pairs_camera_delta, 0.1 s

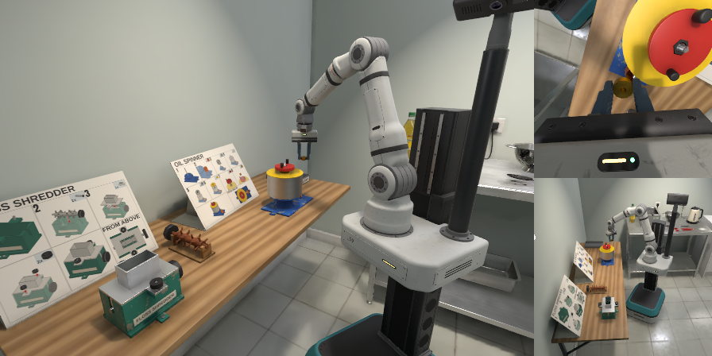R 169 -96 1294, 2 94 33, -100 -1 8, 28. Base. Camera 542, -2 -95 -31

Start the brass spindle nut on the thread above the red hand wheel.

position x=-38 y=-15 z=-16 rotation rx=-0.2 ry=-9.5 rz=-3.1 grip=-5
